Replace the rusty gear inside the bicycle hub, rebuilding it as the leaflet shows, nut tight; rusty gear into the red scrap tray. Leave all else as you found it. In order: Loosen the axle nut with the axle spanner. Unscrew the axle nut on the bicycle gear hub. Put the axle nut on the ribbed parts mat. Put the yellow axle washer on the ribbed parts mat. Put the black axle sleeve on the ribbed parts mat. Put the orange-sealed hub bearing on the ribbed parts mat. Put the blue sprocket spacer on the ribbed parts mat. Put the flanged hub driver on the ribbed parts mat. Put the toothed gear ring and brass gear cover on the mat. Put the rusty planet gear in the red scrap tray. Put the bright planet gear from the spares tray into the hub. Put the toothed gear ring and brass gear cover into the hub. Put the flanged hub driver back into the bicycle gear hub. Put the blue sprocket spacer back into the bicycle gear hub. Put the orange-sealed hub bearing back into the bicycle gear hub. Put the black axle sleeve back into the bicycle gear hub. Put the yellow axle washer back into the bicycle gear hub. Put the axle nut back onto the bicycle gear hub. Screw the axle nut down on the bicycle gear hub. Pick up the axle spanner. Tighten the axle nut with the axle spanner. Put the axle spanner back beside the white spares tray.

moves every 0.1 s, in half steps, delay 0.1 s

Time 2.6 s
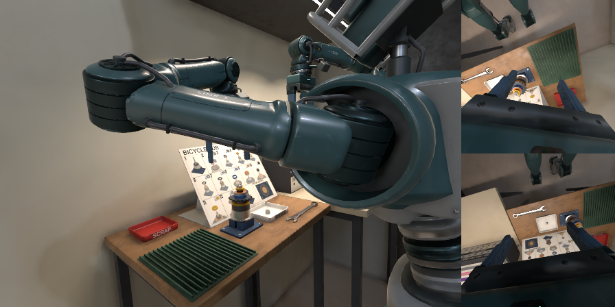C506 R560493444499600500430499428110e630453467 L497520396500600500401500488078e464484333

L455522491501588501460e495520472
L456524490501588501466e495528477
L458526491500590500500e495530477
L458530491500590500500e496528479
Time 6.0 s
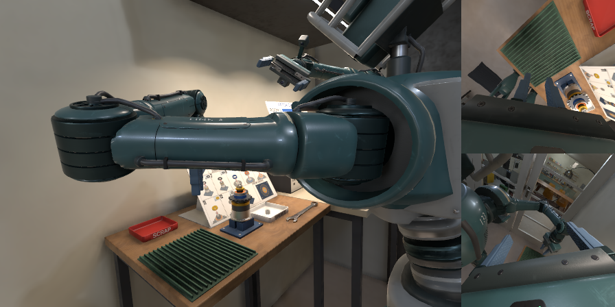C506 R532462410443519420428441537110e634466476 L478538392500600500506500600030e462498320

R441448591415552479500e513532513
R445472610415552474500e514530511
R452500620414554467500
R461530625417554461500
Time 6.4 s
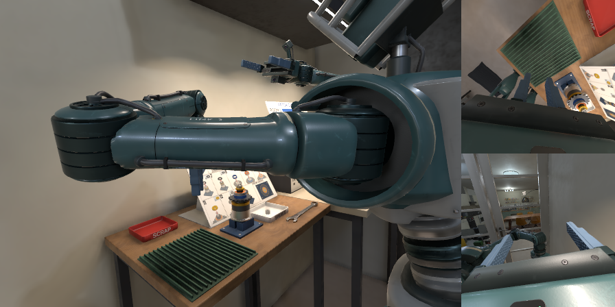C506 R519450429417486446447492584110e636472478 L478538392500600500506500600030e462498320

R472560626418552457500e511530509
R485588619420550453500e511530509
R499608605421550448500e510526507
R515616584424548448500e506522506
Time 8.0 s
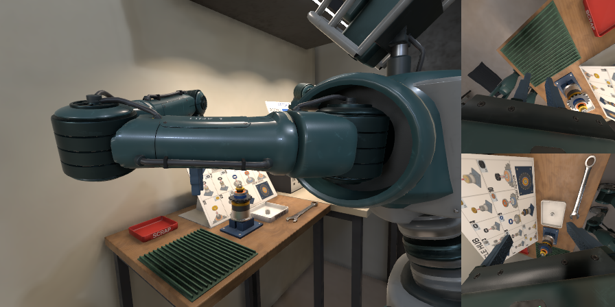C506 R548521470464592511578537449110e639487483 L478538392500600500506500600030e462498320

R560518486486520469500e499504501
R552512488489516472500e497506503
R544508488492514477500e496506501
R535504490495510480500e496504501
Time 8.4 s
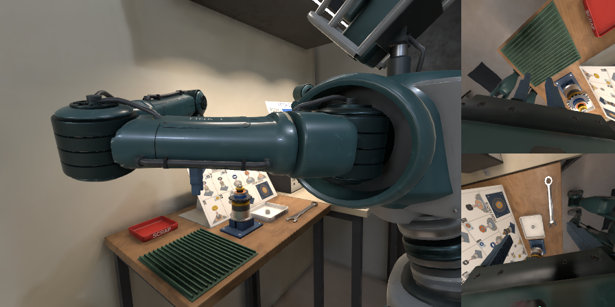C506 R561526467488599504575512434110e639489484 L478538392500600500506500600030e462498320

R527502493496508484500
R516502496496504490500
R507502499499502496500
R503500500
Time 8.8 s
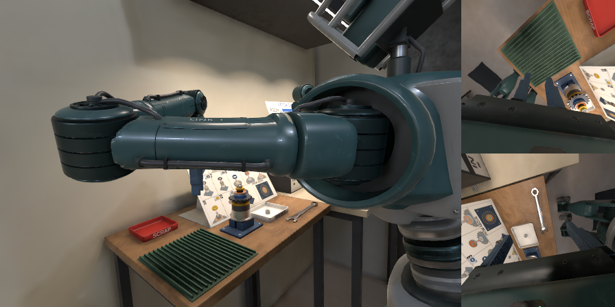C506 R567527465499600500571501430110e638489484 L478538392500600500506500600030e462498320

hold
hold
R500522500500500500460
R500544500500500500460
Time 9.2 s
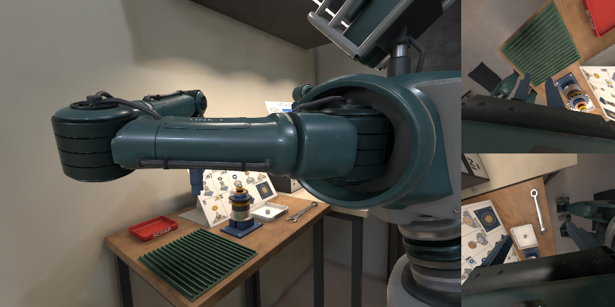C506 R567527465500600500571500429110e638489484 L478538392500600500506500600030e462498320

R501566499500500500460
R500580497500500500460
R501586499500500500460
R500586500499500501460
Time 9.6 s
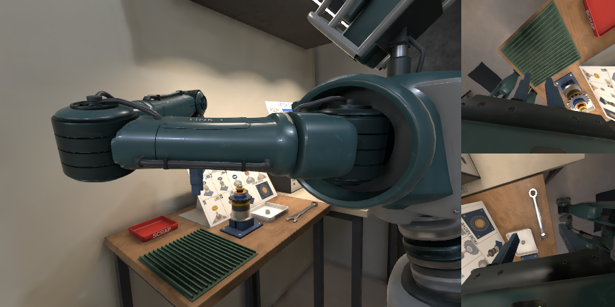C506 R567542465500600500571500429076e639494484 L478538392500600500506500600030e462498320

R499584499499500501466
R500584497
R501584499e499522501
R500584500e494518503
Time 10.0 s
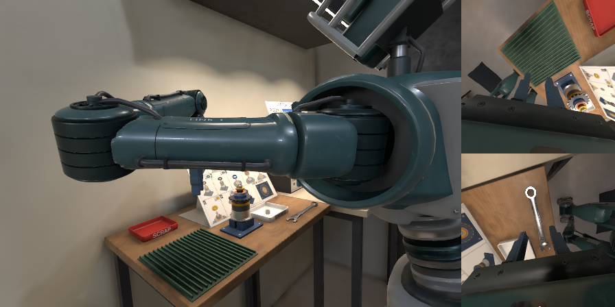C506 R568561465500600500571500429040e640501485 L478538392500600500506500600030e462498320

R500568500e491518503
R500550500
R500530500
R500514500
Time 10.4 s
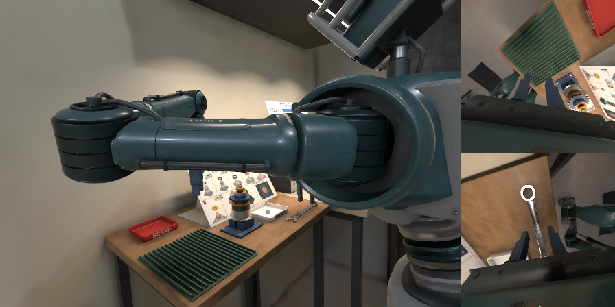C506 R568574465500600500571500429037e639505485 L478538392500600500506500600030e462498320

R500506500
hold
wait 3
R500500500500498500493
R497504500
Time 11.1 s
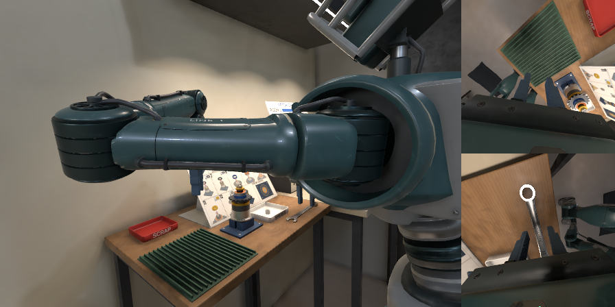C506 R568576465500600500571500429037e638506485 L478538392500600500506500600030e462498320

R496510501500498500500
R497512500
R500510500
R500510500
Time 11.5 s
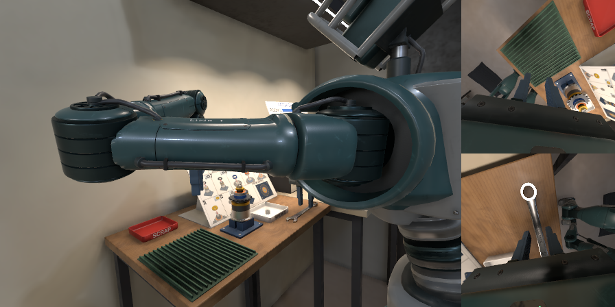C506 R567577465500600500572500430030e638507485 L478538392500600500506500600030e462498320

R500512500
R500512500
R500512500
R500510500
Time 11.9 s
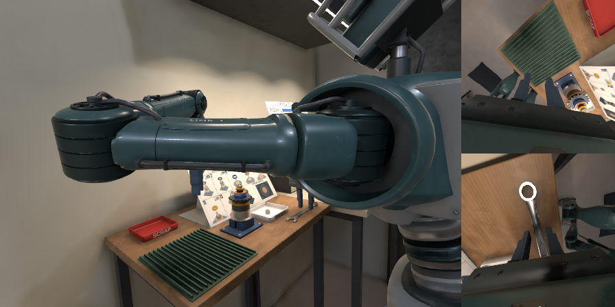C506 R567580465500600500572500430030e637507485 L478538392500600500506500600030e462498320

R500510500
R500512500
R500512500
R500510500
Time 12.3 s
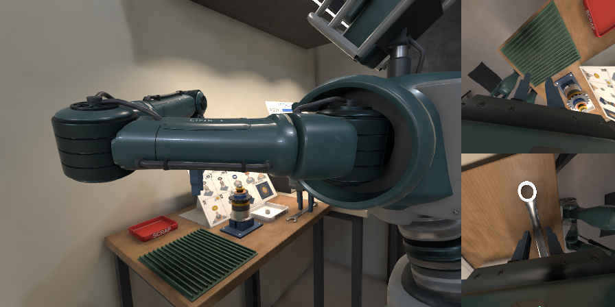C506 R567582465500600500572500430030e637508485 L478538392500600500506500600030e462498320

R500500500
hold
hold
R501500499
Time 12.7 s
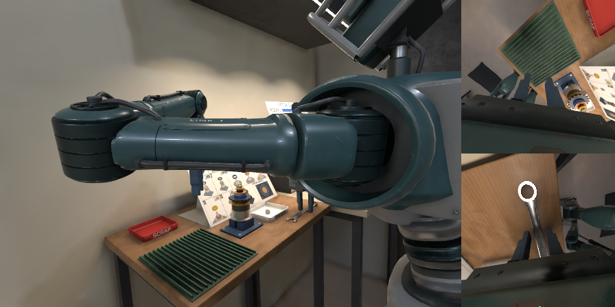C506 R567582465500600500572500430030e637508485 L478538392500600500506500600030e462498320

hold
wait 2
R501498499500500500478
hold
hold
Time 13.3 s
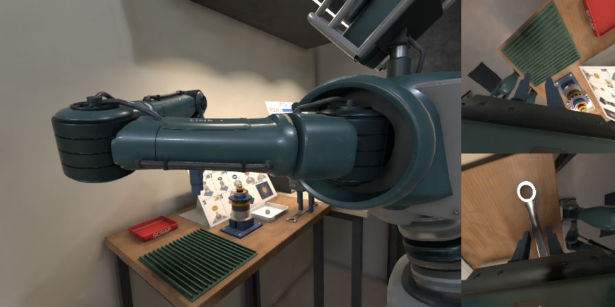C506 R567582465500600500572500430026e637508485 L478538392500600500506500600030e462498320

hold
hold
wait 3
R500488500
R501472499500502500500
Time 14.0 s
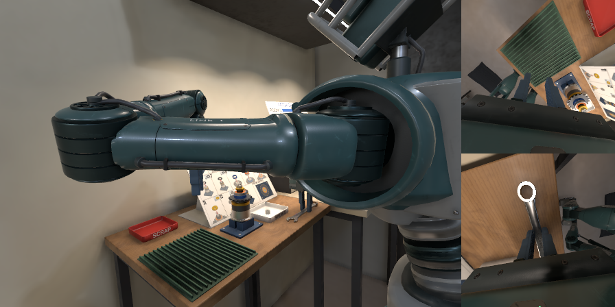C506 R567582465500600500572500430017e637508485 L478538392500600500506500600030e462498320

R507446487500514500500
R510424476500526500500
R500416469500530500500
R485422470500532500500
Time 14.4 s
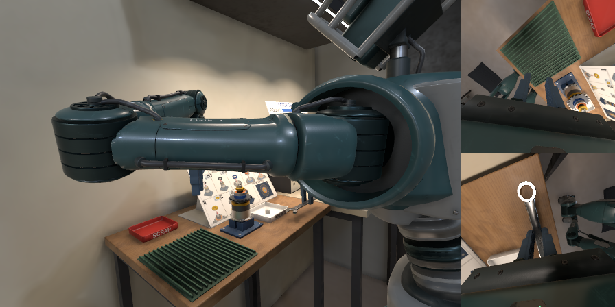C506 R568571462500600500564500423017e639505485 L478538392500600500506500600030e462498320

R468430473500532500500
R454438473500532500500e436466509
R442448470500532500500e425466509
R437454467500532500500e414470503
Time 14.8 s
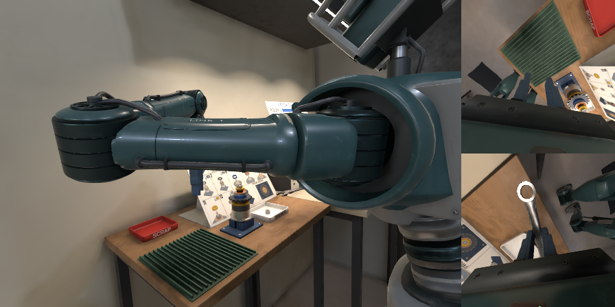C506 R562555456500600500544500410017e631499487 L478538392500600500506500600030e462498320

R431464461500532500500e409472499
R430472454500532500500
R443482450501532501500
R459490450501530501500
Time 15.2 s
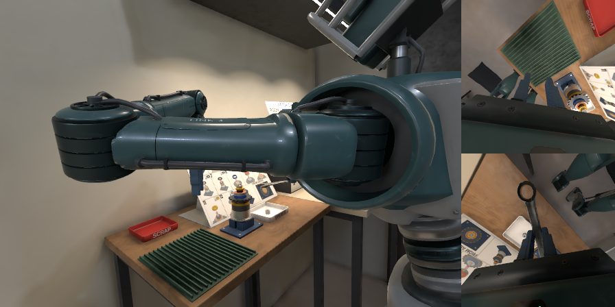C506 R548547447501600500522500402017e611493487 L478538392500600500506500600030e462498320

R478496460500524503500
R489498474499516501500
R497498489499508501500
hold
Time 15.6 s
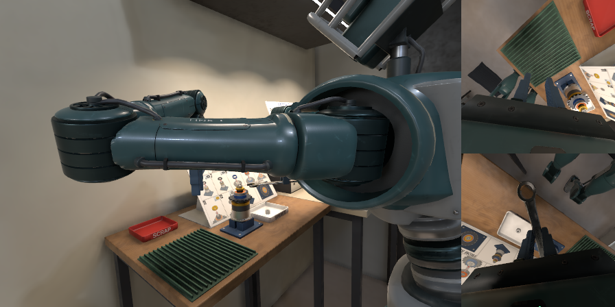C506 R542546438500600500504500400017e601491485 L478538392500600500506500600030e462498320

hold
hold
R499500501
R494500500
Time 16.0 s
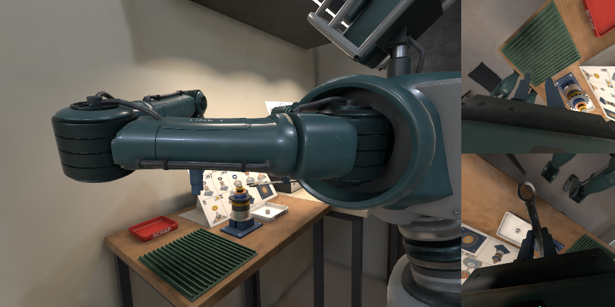C506 R542546438500600500503500400017e601491485 L478538392500600500506500600030e462498320

R490500498
R489500497
R489500500
R489500500
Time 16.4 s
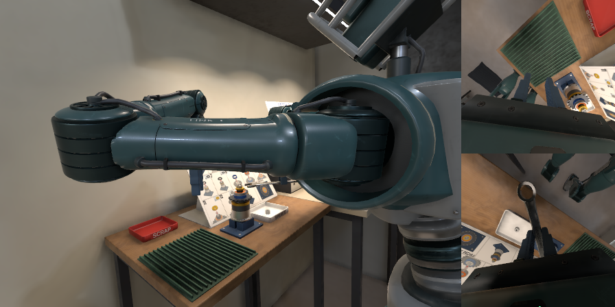C506 R540546438500600500503500400017e599491484 L478538392500600500506500600030e462498320

R489500497
R489500497
R487498498
R490500498
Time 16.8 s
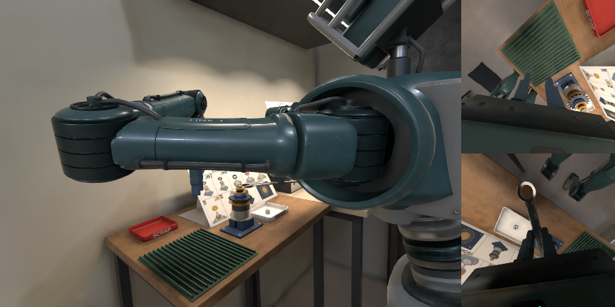C506 R537546437500600500503500400017e597491484 L478538392500600500506500600030e462498320

R492504497
R490504496
R487502496
R490500496
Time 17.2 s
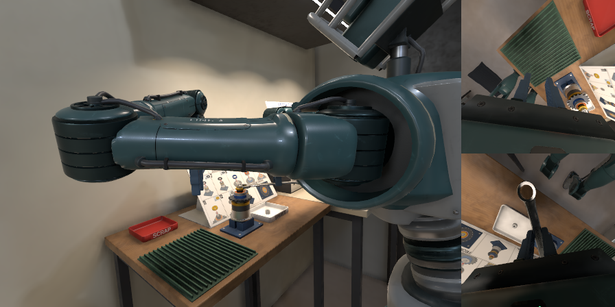C506 R535547437500600500502500400017e595491483 L478538392500600500506500600030e462498320

R490500496
R490500496
R490500496
R490500496
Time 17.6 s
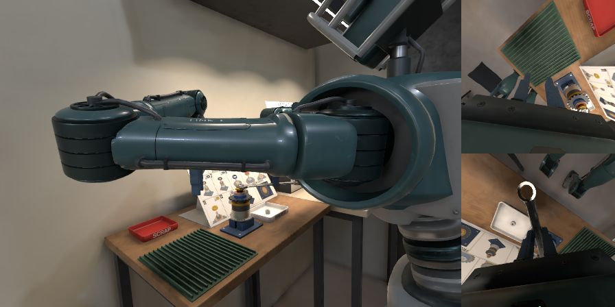C506 R533547436500600500502500400017e593491482 L478538392500600500506500600030e462498320

R490500496
R492500497
hold
hold
R496498504499492501500
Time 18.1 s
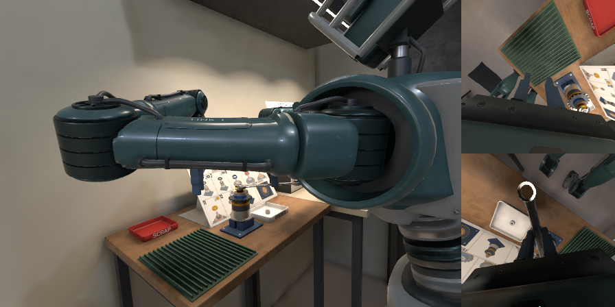C506 R532547436501600500502500400017e591492482 L478538392500600500506500600030e462498320

R498498513499486501500
R498498518500480503500e516496504
R497498523501476501500
R494498531501468501500
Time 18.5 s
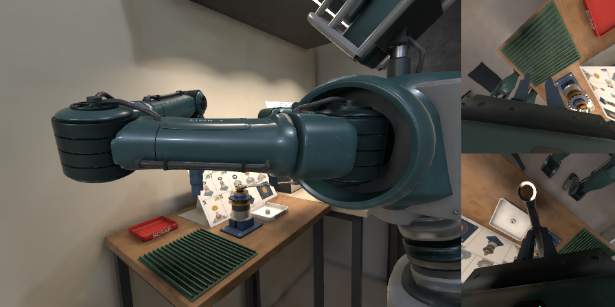C506 R532547438500600499509499400017e593492482 L478538391500600500506500600030e462498320

R491498537501462501500
R487498538500460500500
R484498538500460500500
R483498537501462501500
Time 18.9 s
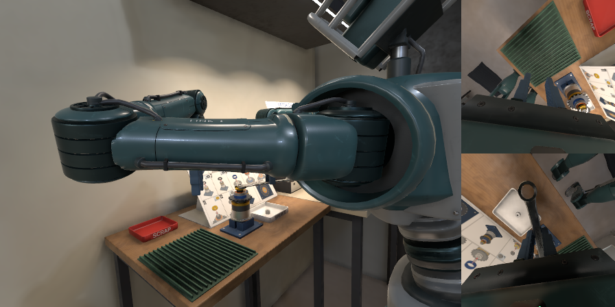C506 R530547444500600499533499406017e595493483 L478538392500600500506500600030e462498320

R481498532501462501500
R480498531500462500500
R480500528500466500500
R484500518501476501500
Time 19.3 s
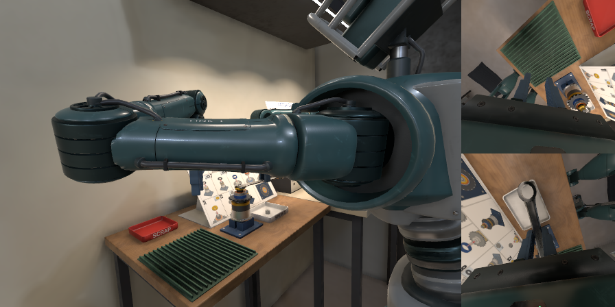C506 R526547452500600499558499419017e595494483 L478538392500600500506500600030e462498320

R490500510501486501500
R496498504
R499498501500498500500
hold
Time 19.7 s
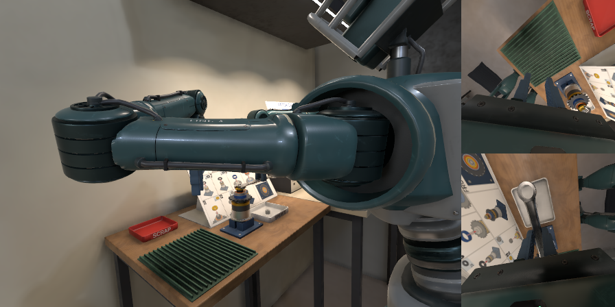C506 R524547455500600500568500427017e594495483 L478538392500600500506500600030e462498320

hold
R504500507
R510500516e516494504
R520500528
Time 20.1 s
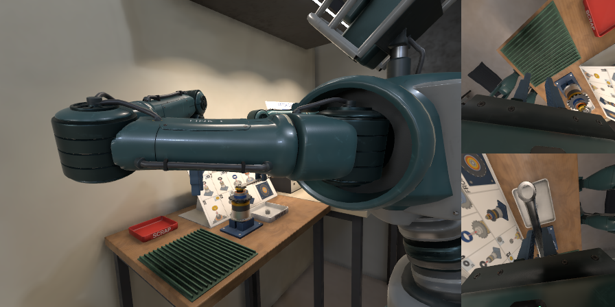C506 R525547456500600500568500427017e594495483 L478538392500600500506500600030e462498320

R529500541
R548504549
R566506547500498500500
R579514535
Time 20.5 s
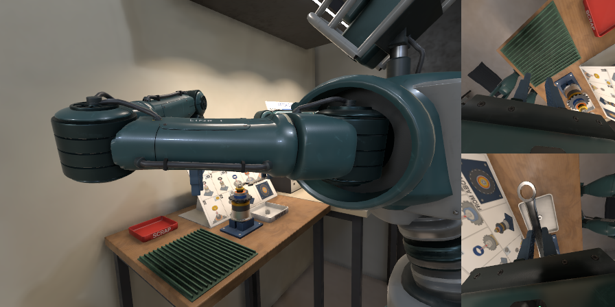C506 R533548465500600500568500427017e603495486 L478538392500600500506500600030e462498320

R583524519499498499500
R583534505499498499500
R581540497e579516498
R574548492500498500500e572512494
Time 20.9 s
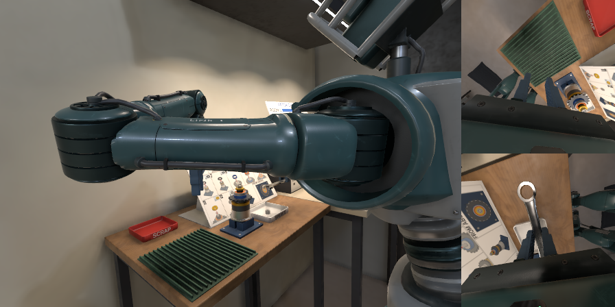C506 R550553468500600500570500428017e621499487 L478538392500600500506500600030e462498320

R568556487
R557566486500498500500
R544572488499498499500
R528572492499498499500
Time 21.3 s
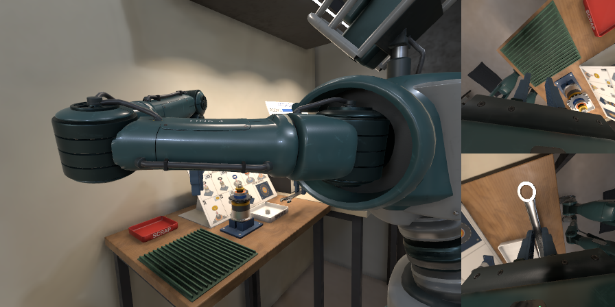C506 R564567466500600500571500429017e635503486 L478538392500600500506500600030e462498320

R514566494500498500500
R506550497
R501534499
R500520500
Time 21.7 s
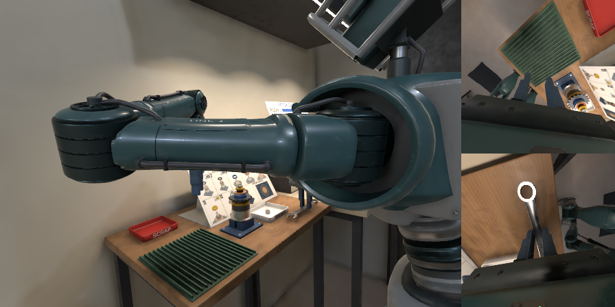C506 R567580465500600500571500430017e638509485 L478538392500600500506500600030e462498320

R500510500500500500511
hold
R500500500
hold
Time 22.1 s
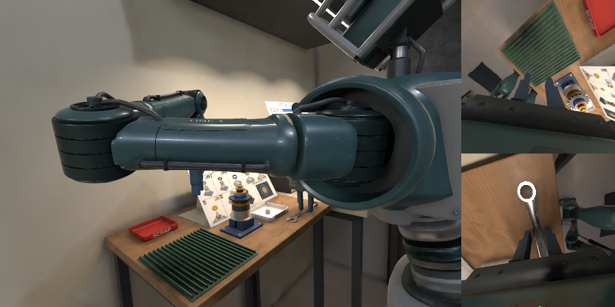C506 R567582465500600500571500430028e637510485 L478538392500600500506500600030e462498320

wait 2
R500480500
R500460500 L503500503
R497444503 L511498517
R494436506 L522498537
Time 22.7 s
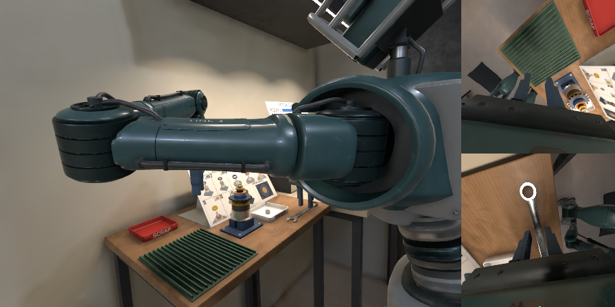C506 R567576465500600500571500430028e638508485 L478538392500600500506500600030e462498320

R490424510 L539496560
R483418514e490464501 L549496575
R477414520 L551498581
R473418524 L552500581e515488589
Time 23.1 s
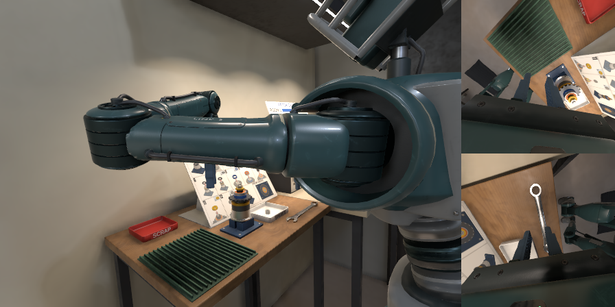C506 R564559467500600500571500430028e638503485 L487537406500600500506500600030e462497334

R469418525 L554502581e522486591
R467424527 L553504580
R470440524 L550512580500500500500
R476458518 L547518577
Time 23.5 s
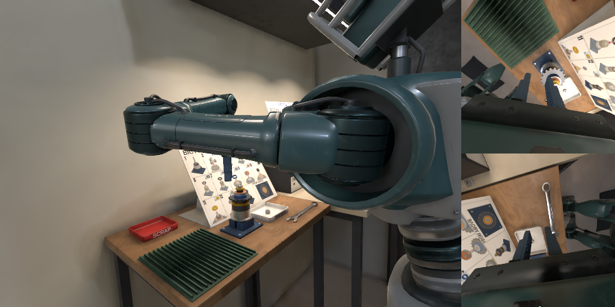C506 R558542473500600499571500430028e632496486 L498538423500600500506500600030e466495354

R486474511 L538524558
R491488506 L525526537
R497496503 L511520517
L504512507
